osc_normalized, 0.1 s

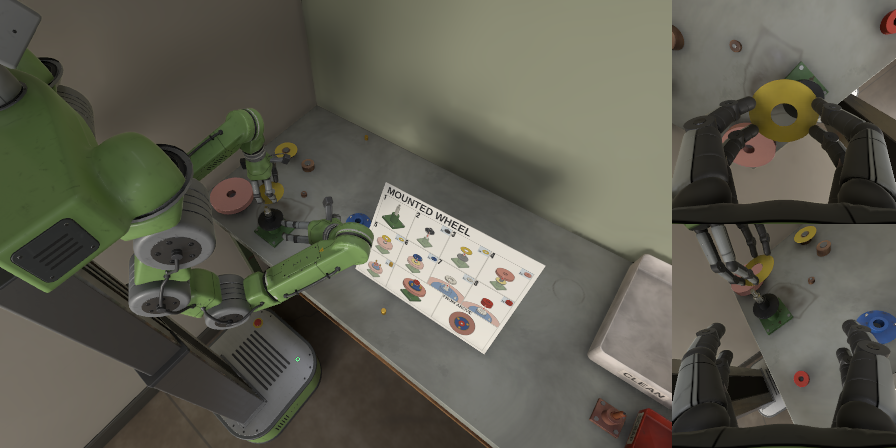R 362 -154 189, 17 76 -62, 82 -46 -33, 126, tips 18 -74 147, 18 74 147, -18 74 147, -18 -74 147. L 391 55 168, 1 0 -100, -74 -67 -1, 61, tips 19 38 147, 18 -39 146, -18 -39 146, -18 40 147. Base. Camera 21 -627 1017, 38 42 -82, 65 -76 -8

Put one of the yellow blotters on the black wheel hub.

[0.000, 0.000, 0.000, 0.000, 0.000, 0.000, -1.00, 0.000, 0.000, 0.000, 0.000, 0.000, 0.000, 0.000, 0.000, 0.000, 0.000, 0.000, 0.000, -0.059, -0.022, -0.009, 0.001, -0.002, -0.020, 0.07, 0.000, 0.000, 0.000, 0.000, 0.000, 0.000, 0.000, 0.000, 0.000, 0.000, 0.000, 0.000, 0.000, 0.000, 0.000]
